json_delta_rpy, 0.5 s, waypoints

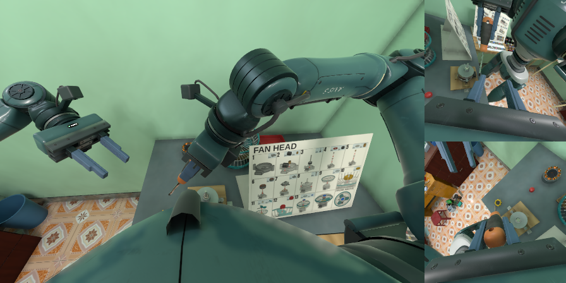R 271 11 1109, 4 50 -87, 83 -50 -24, 33. L 308 181 1107, -55 -69 -48, -83 50 24, 42. Base. Head -8 48. Camera 107 -11 1372, 66 -9 -74, -14 -99 0

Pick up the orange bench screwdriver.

{"right": {"position": {"x": 3.1, "y": -6.5, "z": 2.0}, "rotation": {"roll": -1.7, "pitch": 3.4, "yaw": -6.8}, "grip": 0.00}, "left": {"rotation": {"roll": 0.1, "pitch": 0.1, "yaw": -0.2}}, "base": {"forward": 0.1, "left": 0.5, "turn_left": 0.0}}
